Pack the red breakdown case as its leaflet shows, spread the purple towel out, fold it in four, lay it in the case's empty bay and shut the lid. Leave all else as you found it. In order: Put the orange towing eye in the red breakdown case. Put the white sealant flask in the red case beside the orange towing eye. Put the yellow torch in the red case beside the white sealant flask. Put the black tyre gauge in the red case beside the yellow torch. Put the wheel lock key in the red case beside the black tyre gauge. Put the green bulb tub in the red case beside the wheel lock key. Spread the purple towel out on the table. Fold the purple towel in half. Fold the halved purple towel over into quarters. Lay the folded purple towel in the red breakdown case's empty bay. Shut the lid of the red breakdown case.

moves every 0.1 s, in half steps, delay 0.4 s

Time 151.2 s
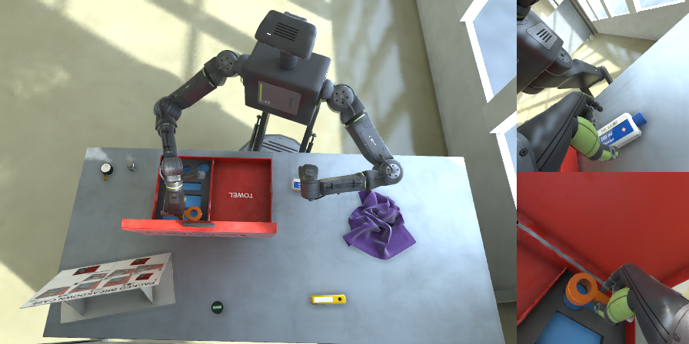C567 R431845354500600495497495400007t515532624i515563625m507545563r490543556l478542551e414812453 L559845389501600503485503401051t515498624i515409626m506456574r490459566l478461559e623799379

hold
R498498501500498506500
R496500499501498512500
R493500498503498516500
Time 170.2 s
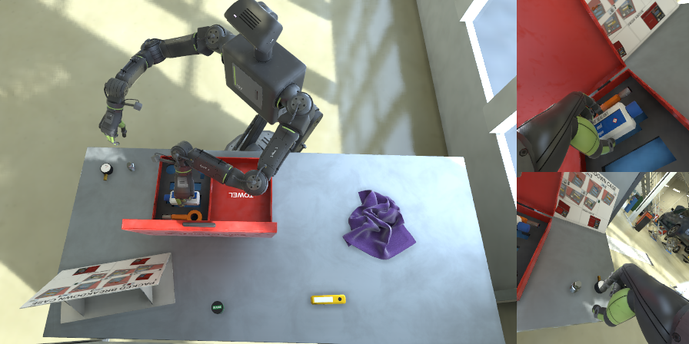C567 R365828428502600494453495412016t515525624i515568625m507544574r490540566l478539560e395805522 L431846371500600496502504600030t515484624i515423625m506455563r490457556l478458551e503801370

L504504501486502510500
L504504501486502510500
L504504501486500510500
L502504501486500510500
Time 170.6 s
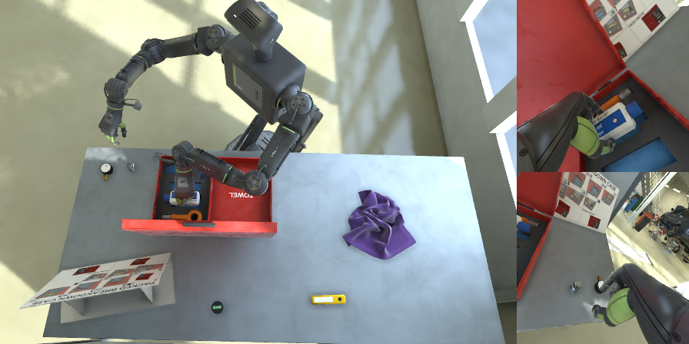C567 R365828428501600494453495412016t515525624i515568625m507544574r490540566l478539560e395805522 L431846370498600494502506600030t515484624i515423625m506455563r490457556l478458551e503801370

L502510501492502507500e504502499
L504516501497500503500
L507510502
L510502507
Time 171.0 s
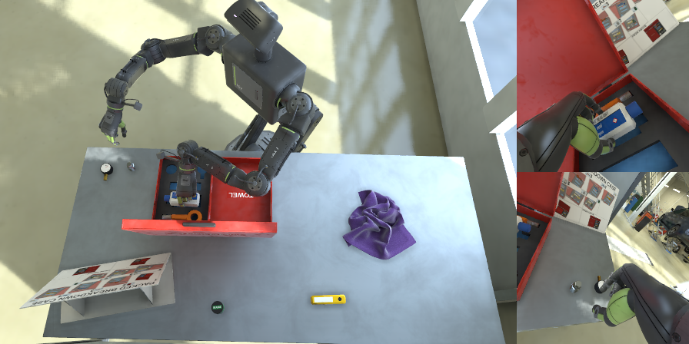C567 R365828428501600494453495412016t515525624i515568625m507544574r490540566l478539560e395805522 L431847370490598483502517599030t515484624i515423625m506455563r490457556l478458551e505803369

L510502505504500499500
L507502502506500498500
L504500499508500498500
L501500498510500499500
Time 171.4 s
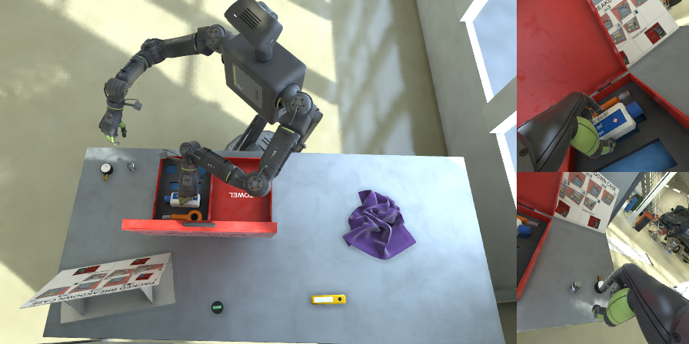C567 R365828428501600494453495412016t515525624i515568625m507544574r490540566l478539560e395805522 L431850371488597481502520598030t515484624i515423625m506455563r490457556l478458551e505805370

L501500496510500497500
L501500496510502497500
L499502496510502497500
L498506494509500495500
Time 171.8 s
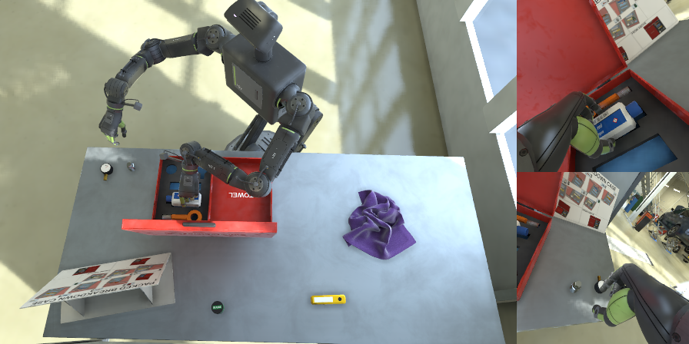C567 R365828428502600494453495412016t515525624i515568625m507544574r490540566l478539560e395805522 L432851371490598485502515599030t515484624i515423625m506455563r490457556l478458551e506805369

hold
L501498498502500499500
hold
hold
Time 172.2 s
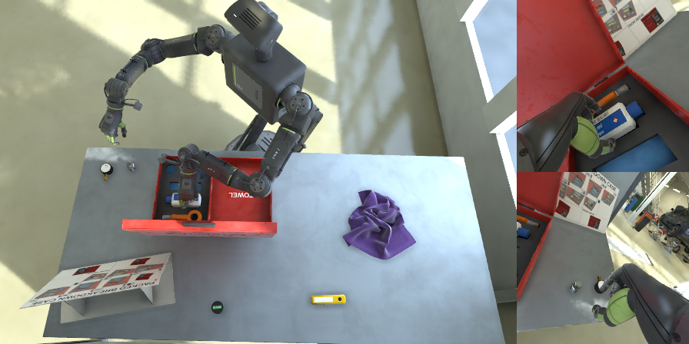C567 R365828428501600494453495412016t515525624i515568625m507544574r490540566l478539560e395805522 L432853370492599493503507600030t515484624i514423625m506455563r490457556l478458551e507805369

L504498499t500486498i502513498
Lt500495500i501504500
Lt500501500i500499500
Lt500503500i500497500
hold
Li500498500
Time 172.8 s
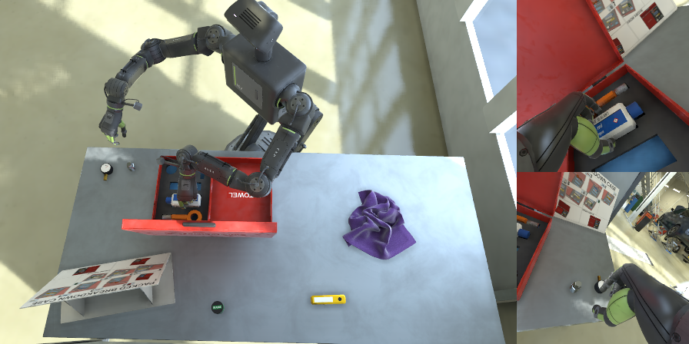C567 R365828429501600494453495412016t515525624i515568625m507544574r490540566l478539560e395805522 L431853370494600495503505600030t515484624i515423625m506455563r490457556l478458551e507805369

L502496501
L502480501
L504462501500502500500
L518448499500512500500m500501505r500502503l500501501
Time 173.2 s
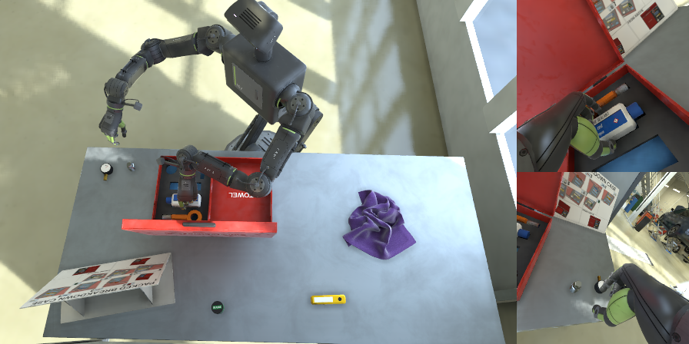C567 R365828428501600494453495412016t515525624i515568625m507544574r490540566l478539560e395805522 L432853370494600495503505600035t515488624i515420625m506455563r490457556l478458551e507805369

L534444496499528498500m500501506r500503504l501502505e542464465
L557452494501550496500m500500506r500501505l500501504
L577460492502568493500m500500506r500501503l500501503
L593464492502576491500m500500505r500500502l500500502
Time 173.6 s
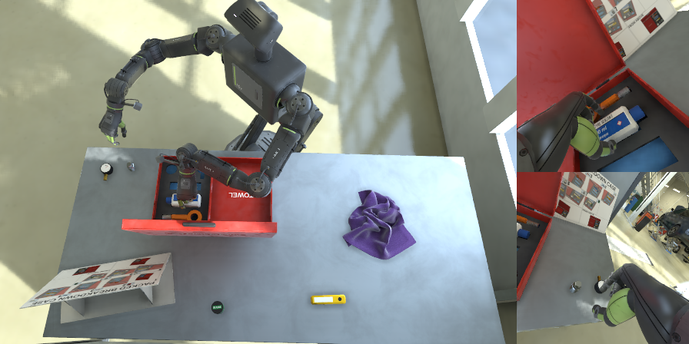C567 R365828428502600494453495412016t515525624i515568625m507544574r490540566l478539560e395805522 L432848370493600495505506600036t515488624i515419625m506455563r490457556l478458551e507804368

L600468492502578491500m500500504r500500502
L607476490502576493500m500500502r500500502l500500502e669456488
L615482487503574495500r500500502
L621490488501568498500r500500502l500500502
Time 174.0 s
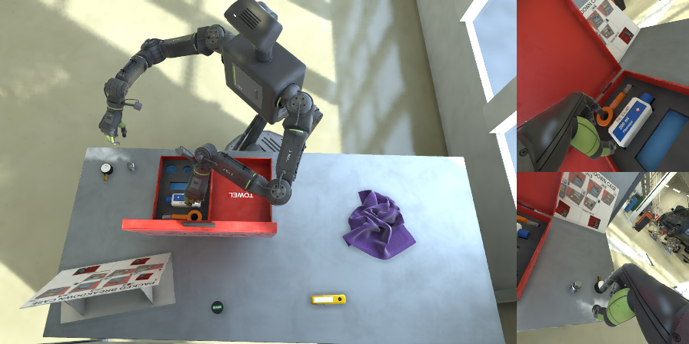C567 R365828428502600494453495412016t515525624i515568625m507544574r490540566l478539560e395805522 L445838369496600497545504589035t515488624i515419625m506456571r490459561l478460555e524796359

L625496487502560499500r500500502
L625498485502550499500r500500502l501500501
L622498483502540499500
L620500482502528499500l501501501
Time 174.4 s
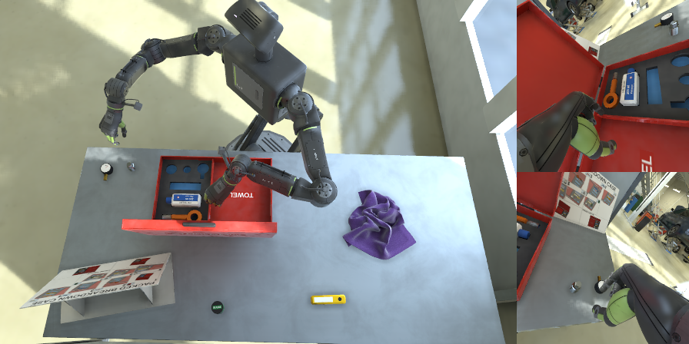C567 R365828428501600494453495412016t515525624i515568625m507544574r490540566l478539560e395805522 L469833366500600499586501551035t515488624i515419625m506456574r490459563l478460558e560787356

L621500480500516500500
L621500480
L621500480500498500500e565468594
L619500474502490499500e556480592
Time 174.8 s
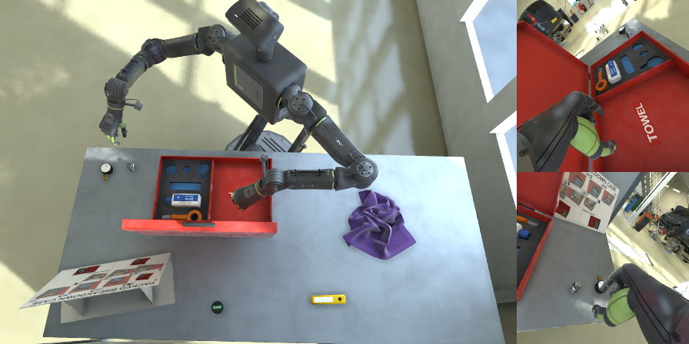C567 R366828428501600494453495412016t515525624i515568625m507544574r490540566l478539560e395805522 L497833362499600499598501518035t515488624i515419625m506456574r490459566l479460559e593778370

L616500462502482499500
L610502449499474498500
L601502438499468498500
L590502422499458498500
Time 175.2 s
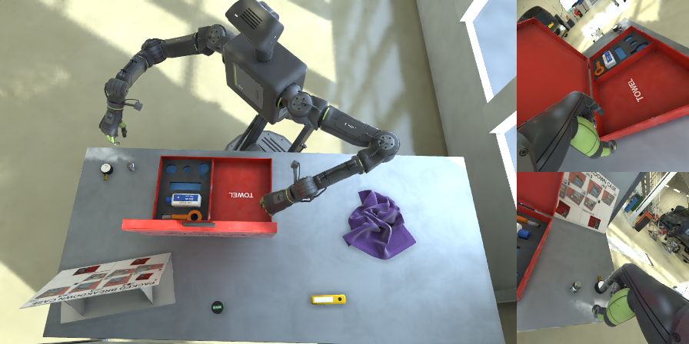C567 R366828428501600494453495412016t515525624i515568625m507544574r490540566l478539560e395805522 L523833357499600499599501516035t515488624i515419625m506456574r490459566l479461560e611769390

L580504408502452499500
L569506399502448499500
L557508396499444498500
L550508392499442498500e480504454
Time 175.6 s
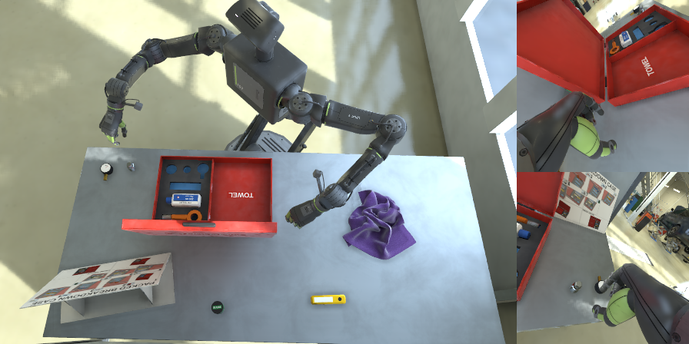C567 R366828428501600494453495412016t515525624i515568625m507544574r490540566l478539560e395805522 L546834344499600500593501538035t515488624i515419625m506456574r490459566l479461560e618766404

L545508389499442498500
L542512386501442498500
L536516386501442498500
L531516383501442498500
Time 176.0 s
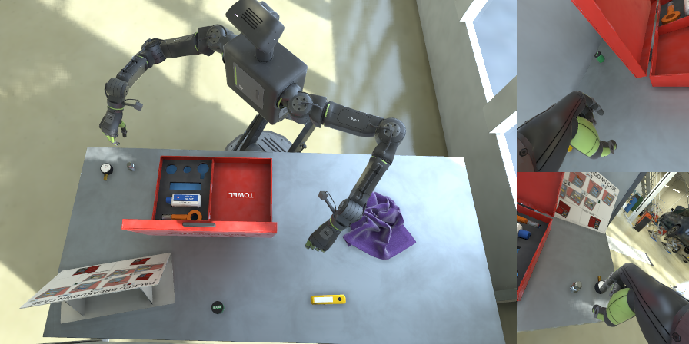C567 R366828428501600494453495412016t515525624i515568625m507544574r490540566l478539560e395805522 L561835322499600501570500571035t515488624i515419625m506456574r490459566l479461560e616765400

L527520384503444497500
L522528396503450497500
L516536410501456498500
L505542446499474498500
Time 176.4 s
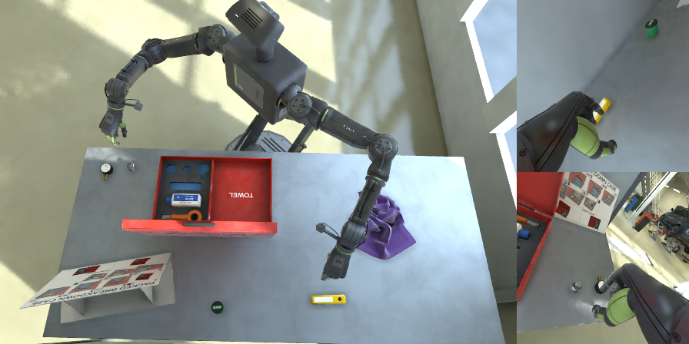C567 R366828428501600494453495412016t515525624i515568625m507544574r490540566l478539560e395805522 L570839296500600502533498594035t515488624i515419625m506456574r490459566l479461560e609768387

L497540482499490498500
L496524499
hold
hold
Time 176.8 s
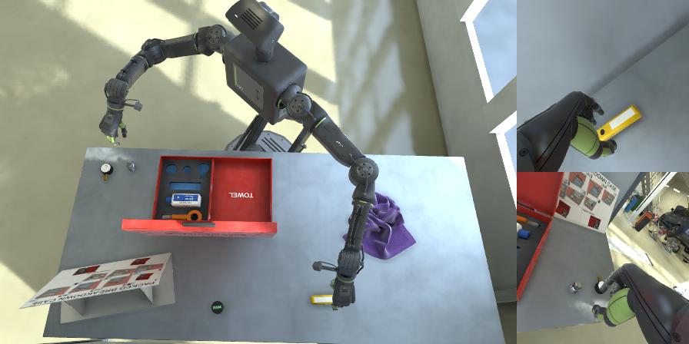C567 R366828428501600494453495412016t515525624i515568625m507544574r490540566l478539560e395805522 L575846275499600505499495600035t515488624i515419625m506456574r490459566l479461560e594779371

hold
hold
hold
L499496504
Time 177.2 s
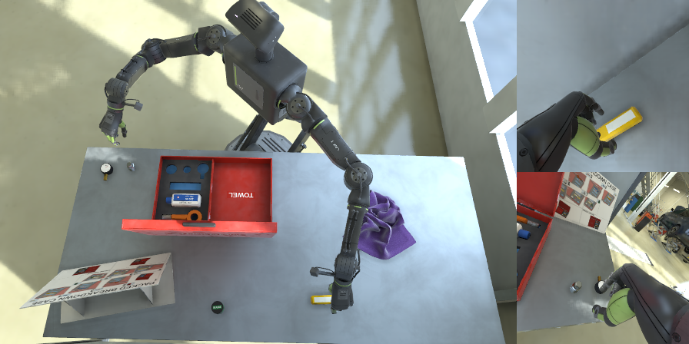C567 R366828428501600494453495412016t515525624i515568625m507544574r490540566l478539560e395805522 L575850274500600505497495600035t515488624i515419625m506456574r490459566l479461560e590782368

L497496505
L497496505
hold
hold
L500510500500502500500t500498500i500501500
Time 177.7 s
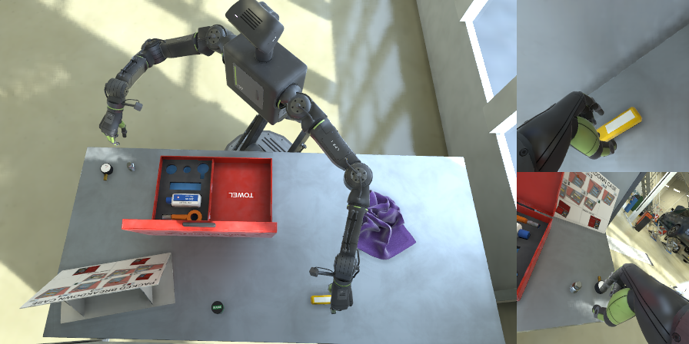C567 R366828428501600494453495412016t515525624i515568625m507544574r490540566l478539560e395805522 L574851274500600505497495600035t515488624i515419625m506456574r490459566l479461560e590782368

L499524498t500495500i501505500
L498530501t500499500i500501500
L498526501498502501500t500494500i501506500r500500499l500500499
L501514502t500496500i500504500r500501500l500499500
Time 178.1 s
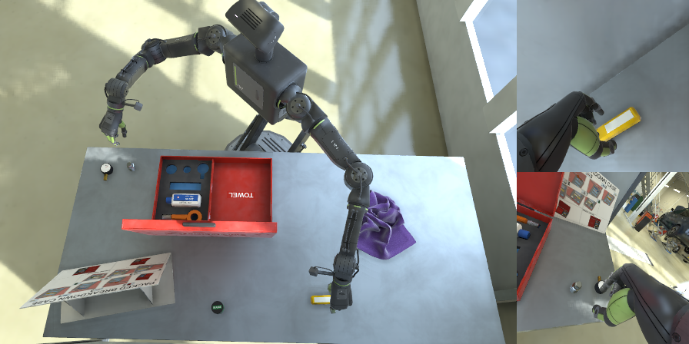C567 R366828428501600494453495412016t515525624i515568625m507544574r490540566l478539560e395805522 L574850274500600505497495600035t515488624i515419625m506456574r490459566l479461560e590782368

Lt500489500i500511500
L499496504t500489500i500511500r500500501
Lt500489500i500510500
Lt500496499i500504499r500499500l500501499
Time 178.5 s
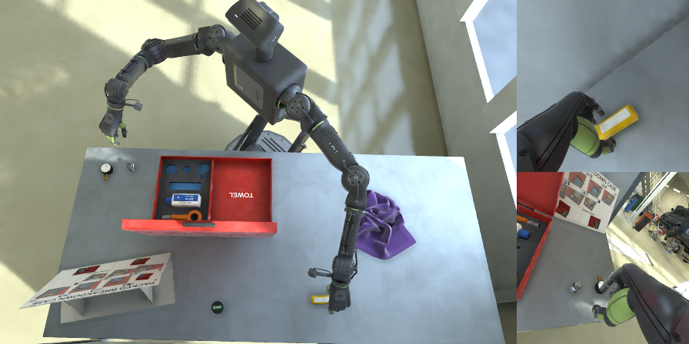C567 R366828428501600494453495412016t515525624i515568625m507544574r490540566l478539560e395805522 L574857273500600505498495600031t515485624i515422625m506456574r490459566l479461560e588784367

Lt501488496i502512496m500500497r500500497l500500498
Lt502480493i503520492l500500497
L501494502m500500497r500500497l501500497
L501478502t502478493i503521493m500500497r500500497l501499498
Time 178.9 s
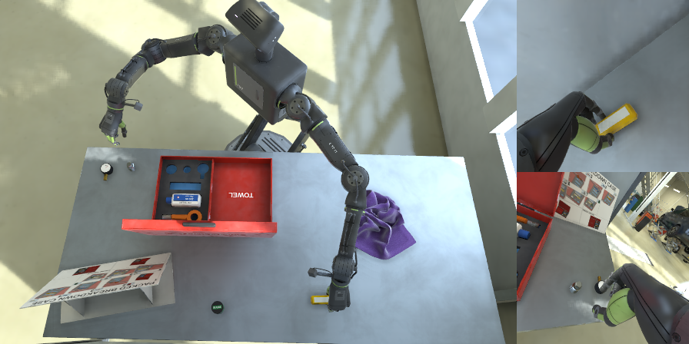C567 R366828428501600494453495412016t515525624i515568625m507544574r490540566l478539560e395805522 L574857274500600505498495600016t515475625i515432626m506456574r490460566l479460560e588784367

L499456504t502478494i503521494m500500497r500500497l501499498
L496434516500506500500m500500497r500500497l500500498
L495420533498514501500m500500497r500500497l500500498
L492430565496528501500
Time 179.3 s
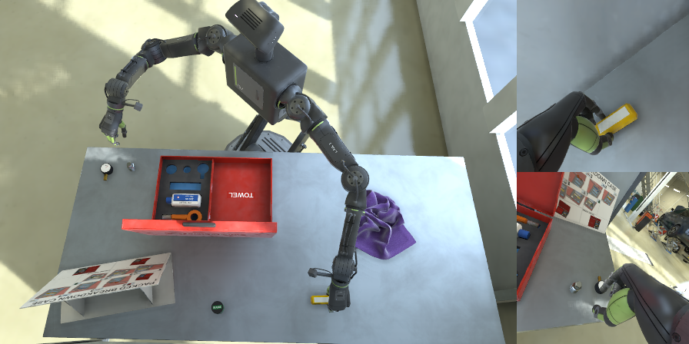C567 R366828428501600494453495412016t515525624i515568625m507544574r490540566l478539560e395805522 L574857273500600505498495600015t515474624i515433624m506456571r490460563l479461556e588784367

L484450596496544501500m500500497r500499497l500499498
L478466612496552501500e565450575
L474474618496556501500e558464579
L468478620499558502500t501479494m500499498r499499499l500499498
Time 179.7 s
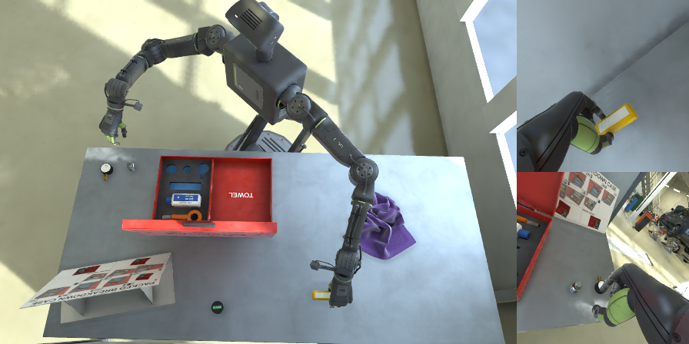C567 R366828428501600494453495412016t515525624i515568625m507544574r490540566l478539560e395805522 L573843278500600504506496600015t516474624i515433625m506456567r490460559l479460554e594779371

L463482617499560502500
L458486614501562502500
L456488613501564502500r500498499
L452490614501564502500
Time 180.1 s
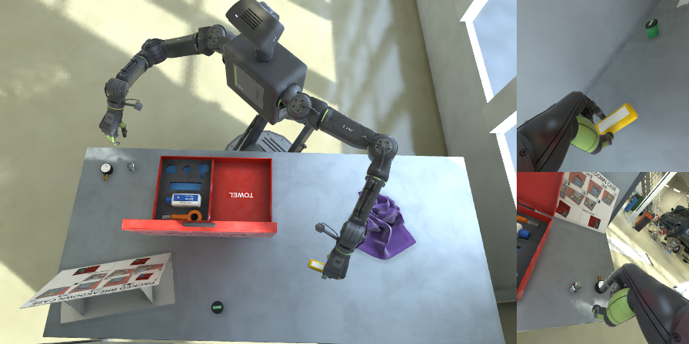C567 R366827428501600494453495412016t515525624i515568625m507544574r490540566l478539560e395805522 L568837302501600500544500590015t516474624i515433625m506456564r491459557l479459552e609768387

L447492611501564502500
L439492607502564499500
L431492599502562499500
L420494590501562502500
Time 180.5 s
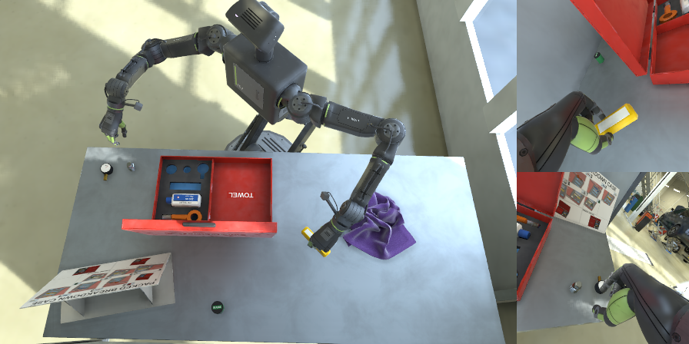C567 R366828428501600494453495412016t515525624i515568625m507544574r490540566l478539560e395805522 L560834326500600499579500561015t515474624i515433625m506455563r490457556l478458551e616765400

L411494582501560502500e487520462
L404496572502556499500
L397496561502552499500
L392498550500550500500
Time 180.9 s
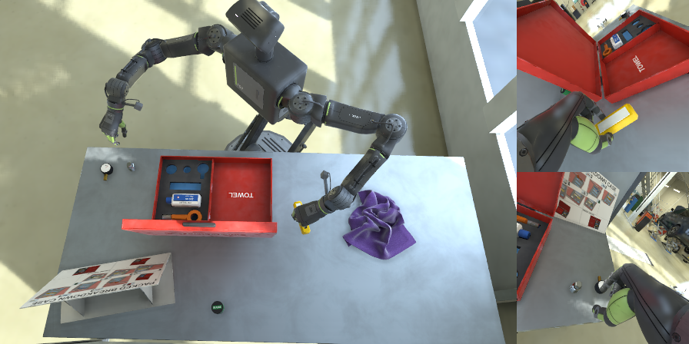C567 R366828428501600494453495412016t515525624i515568625m507544574r490540566l478539560e395805522 L546833349500600499598500518015t515474624i515433625m506455563r490457556l478458551e618767405

L390498544500546500500
L387496541501546502500
L386496539501546502500
L387498535500546500500
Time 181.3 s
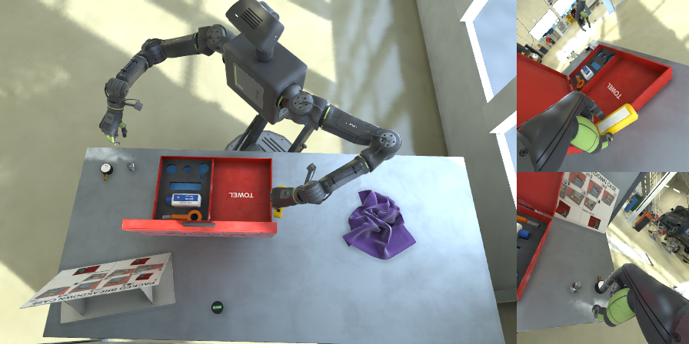C567 R366828428501600494453495412016t515525624i515568625m507544574r490540566l478539560e395805522 L524833364500600499597500476015t515474624i515433625m506455563r490457556l478458551e613771393

L385496533500548500500e367526416
L386496531500550500500
L386496529500550500500
L384498530501550502500
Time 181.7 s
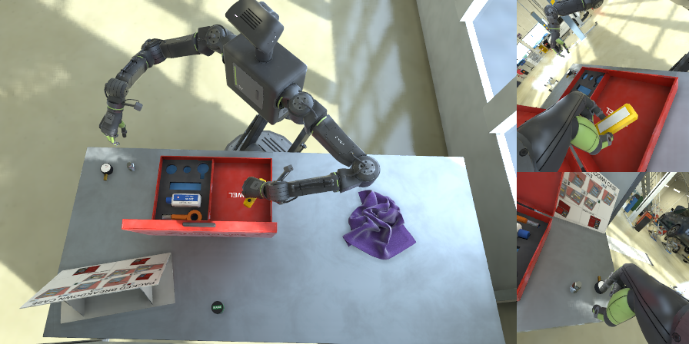C567 R365828428501600494453495412016t515525624i515568625m507544574r490540566l478539560e395805522 L500833373500600500583500443015t515474624i515433625m506455563r490457556l478458551e594777371

L383498528499550502500
L386498529496550501500e339508499
L384500530496548501500e338500516
L386504529496544499500e341496534
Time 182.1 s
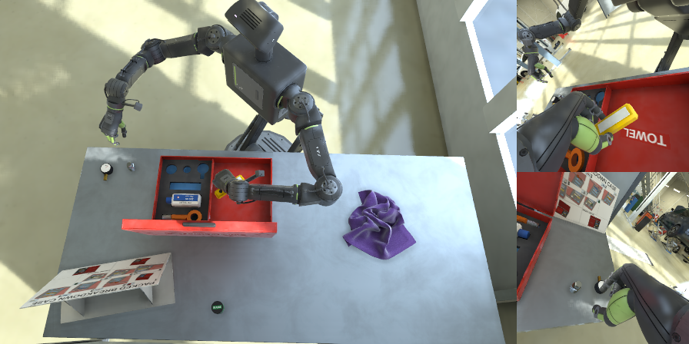C567 R365828428501600494453495412016t515525624i515568625m507544574r490540566l478539560e395805522 L474833379501600500556500417015t515474624i515433625m506455563r490457556l478458551e563783356

L392512529494542500500
L411530524494534502500
L436548516496524501500
L469550507496512501500
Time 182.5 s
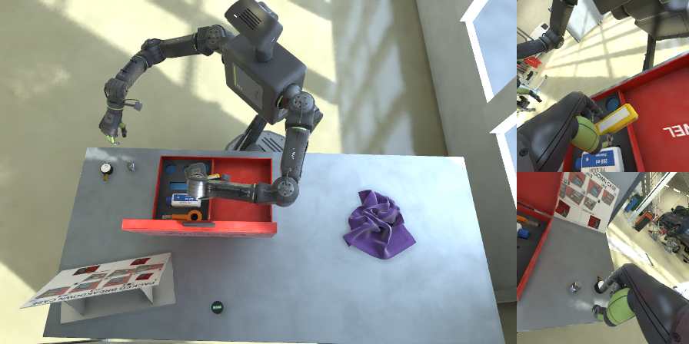C567 R365828428501600494453495412016t515525624i515568625m507544574r490540566l478539560e395805522 L448834385500600498521498402015t515474624i515433625m506455563r490457556l478458551e528785356

L492542502
L504522499
hold
hold
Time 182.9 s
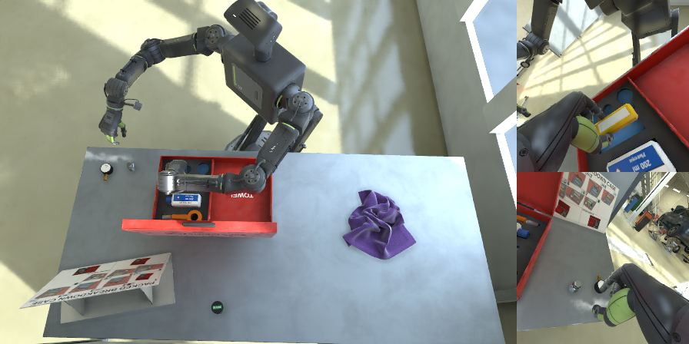C567 R365828429502600494453495412016t515525624i515568625m507544574r490540566l478539560e395805522 L430842390500600495498495400015t515474624i515433625m506455563r490457556l478458551e501787367

L502498501
hold
hold
L506498498
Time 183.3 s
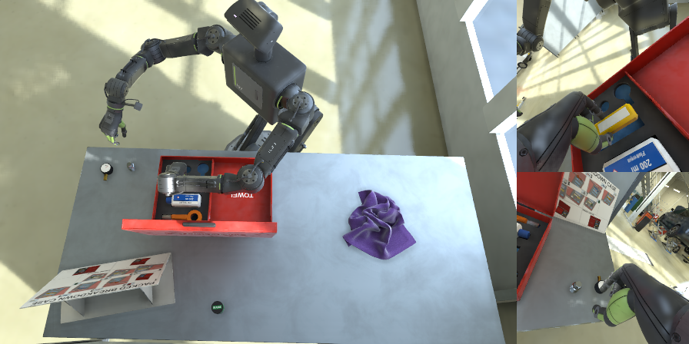C567 R365828428501600494453495412016t515525624i515568625m507544574r490540566l478539560e395805522 L430846390500600494498494400015t515474624i515433625m506455563r490457556l478458551e499790369

L508498498
hold
hold
L500498500494502502500
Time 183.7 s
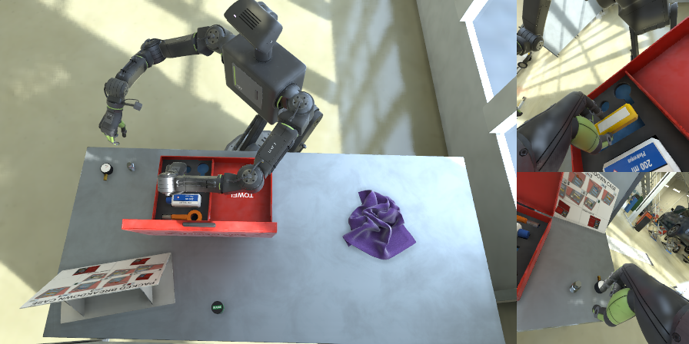C567 R365828428502600494453495412016t515525624i515568625m507544574r490540566l478539560e395805522 L430846390500600494498494400015t515474624i515433625m506455563r490457556l478458551e499790369

L499500498488502503500
L499502498487500504500
L499502496484498503500
L499504496484500503500
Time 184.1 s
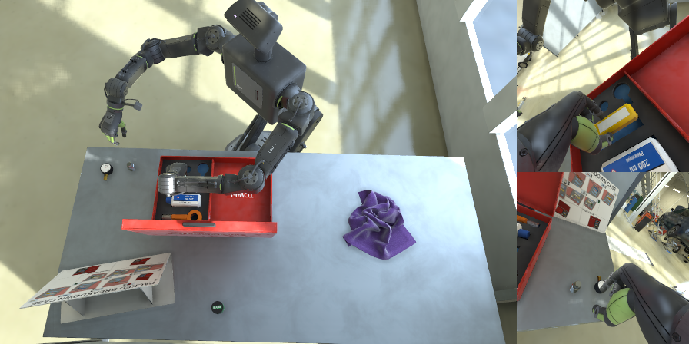C567 R365828428501600494453495412016t515525624i515568625m507544574r490540566l478539560e395805522 L430847389500600494498494400015t515474624i515433625m506455563r490457556l478458551e500790368

L499506498488500503500e496492501
L500510500
L504510501498500501500
L507508504
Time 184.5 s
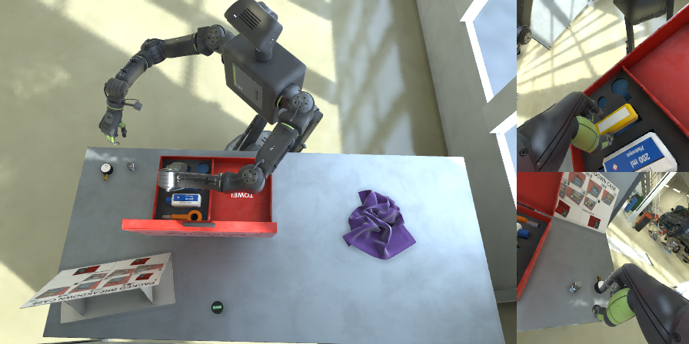C567 R365828428501600494453495412016t515525624i515568625m507544574r490540566l478539560e395805522 L429848388497598483498483402015t515474624i515433625m506455563r490457556l478458551e500789368

L510500505
L510498505502500499500
L506498500506500500500
L503500497510500499500t503478494
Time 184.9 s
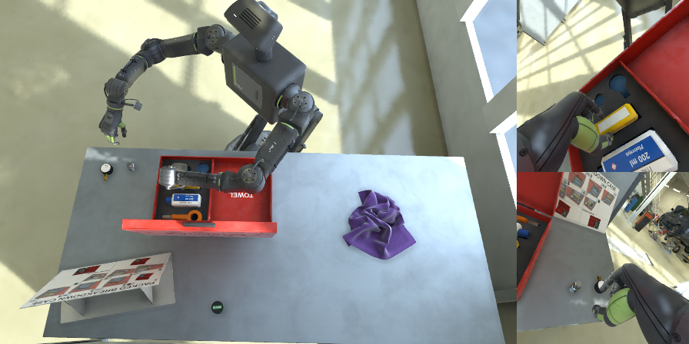C567 R365828428502600494453495412016t515525624i515568625m507544574r490540566l478539560e395805522 L429850388496598479498479402015t515474624i515433625m506455563r490457556l478458551e500789368

L501504498510500497500
L501502498510500497500
L503502497510500497500
L501504498510500497500
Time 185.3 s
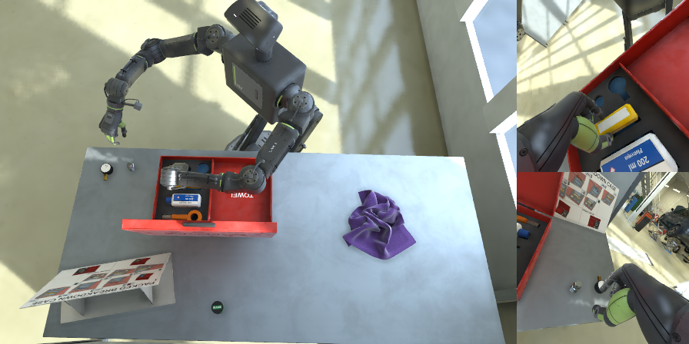C567 R365828429501600494453495412016t515525624i515568625m507544574r490540566l478539560e395805522 L430850389496598482498482402015t514474624i515433625m506455563r490457556l478458551e501789368

L501504496510500497500
L501506496510500497500
L501508496508500498500
hold
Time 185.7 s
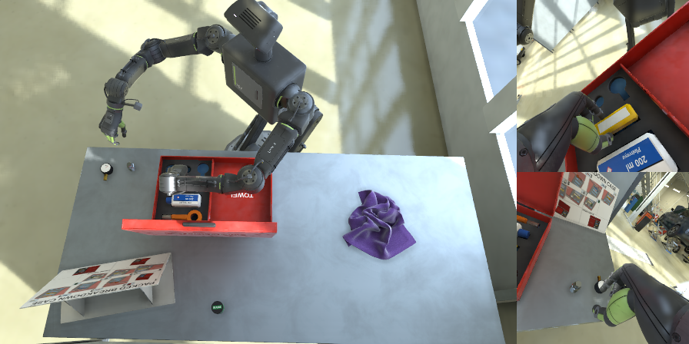C567 R365828428502600494453495412016t515525624i515568625m507544574r490540566l478539560e395805522 L430852388499599489498489401015t515474624i515433625m506455563r490457556l478458551e500791369

hold
L502498499
hold
L502500499t502484495i503516495
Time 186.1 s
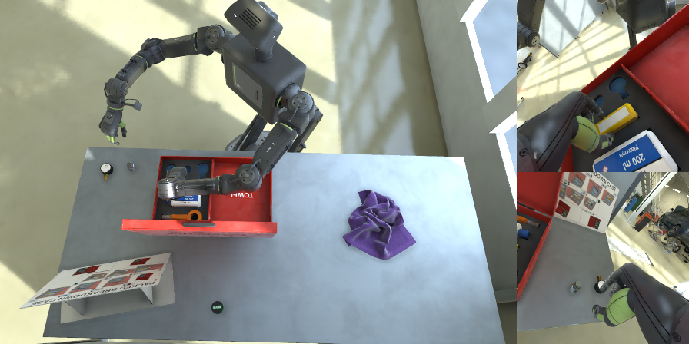C567 R365828428501600494453495412016t515525624i515568625m507544574r490540566l478539560e395805522 L429853387501600496498496400015t515474624i515433625m506455563r490457556l478458551e498793371

Lt501494499i501506499
Lt500501500i500499500
Lt500503500i500497500
Li500496500
hold
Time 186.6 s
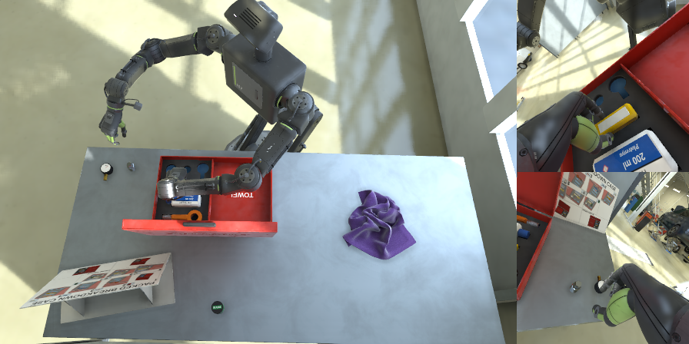C567 R365828429501600494453495412016t515525624i515568625m507544574r490540566l478539560e395805522 L429853387501600496498496400015t515475624i515433625m506455563r490457556l478458551e497793371

L502496501i499497500
L502482499
L507462496501498502500
L531448493502488501500m500500502r500501501l500501501e540474466
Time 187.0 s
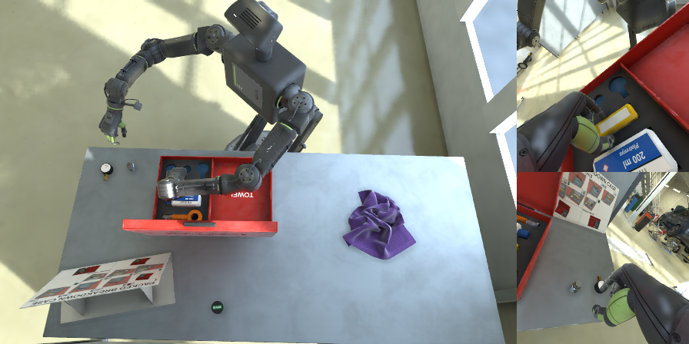C567 R365828428501600494453495412016t515525624i515568625m507544574r490540566l478539560e395805522 L429853387501600496498496400020t515478624i516432625m506455563r490457556l478458551e497793371

L560442491502476501500m500501506r500500503l501503503
L583440486504464501500m500502507r500501505l500501504
L599440484505456503500m500501507r500503505l500501503
L607448480504452501500m500500502r500502505l500500505
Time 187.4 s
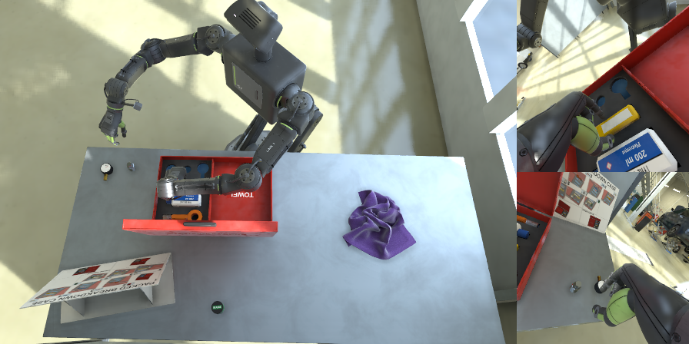C567 R365828428502600494453495412016t515525624i515568625m507544574r490540566l478539560e395805522 L429850387501600496498496400021t515478624i515429625m506455563r490457556l478458551e498792370

R499500502t500493500i500507500 L610458478504452501500m500500502r500500503e647478474
R486504510502506499500t500481500i500519500 L611470474502452501500m500500502r500499503l501500504
R472508519502512499500t500480500i500520500 L613478472502452499500r500500502
R452514528504520499500 L614484469504450499500m500500502
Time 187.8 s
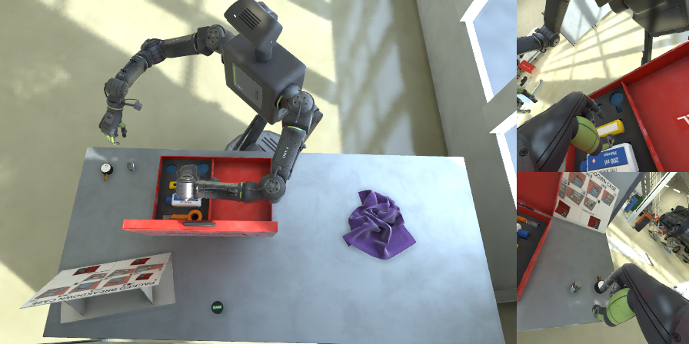C567 R365828428501600494453495412016t515525624i515568625m507544574r490540566l478539560e395805522 L445837384500600498523498403020t515478624i515429625m506457570r490458561l478460554e522787357

R432522538504528499500i500505500 L613488467504450499500m500499502r500501501
R420526546506534498500 L613490465504450499500
R411528553506538498500 L613492467504448499500t499506500i500493500
R407528554506538498500 L613492467506446500500t499516500i500484500
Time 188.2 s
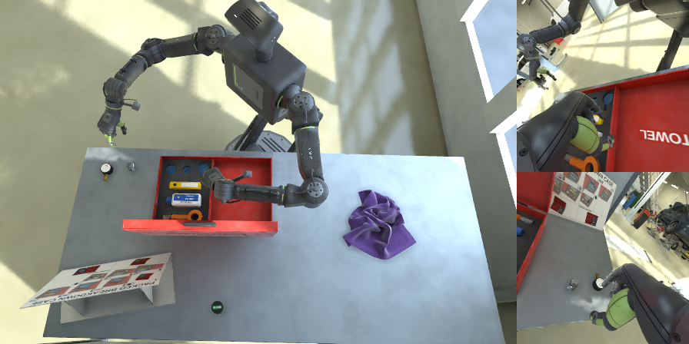C567 R362829430502600495449496414038t515510624i515584625m507544574r490540566l478539560e395805523 L470830378499600500557500418020t515478624i515429625m506457572r490459565l479460559e555783354

R407530554506536498500 L613490467508446500500t500515500
R414528550506534498500 L614488469510444499500e600474600
R425524545506532498500 L614488471513444501500
R443518533504524499500 L614488471513442502500t500501500
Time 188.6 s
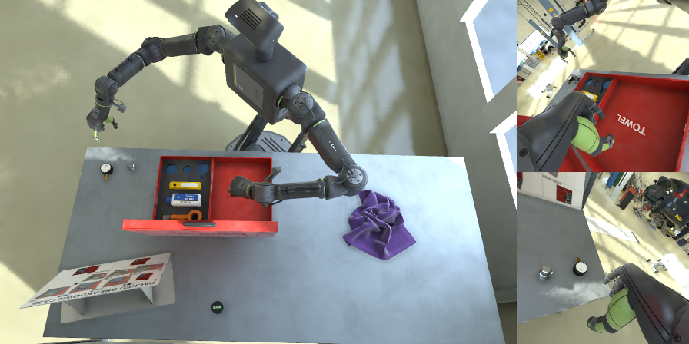C567 R345835440503600498429500429047t515504624i515589625m507544574r490540566l478539560e395804524 L494828370499600502584502447022t515479624i515427625m506456574r490460566l479460559e587779366

R464510521502516501500 L614490471513442502500
R482504511 L609490473513444502500
L597490476513450501500
L576492482510462499500
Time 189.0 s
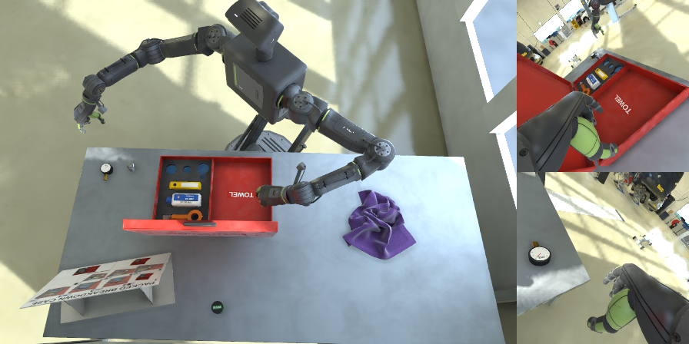C567 R327841452505600501413505450047t515504624i515589625m507544574r490540566l478539560e395803520 L519826363496600509599505487044t515494624i515413625m506456574r490460566l479460559e610773388

L549494490506476500500
L524496495502488499500
hold
hold
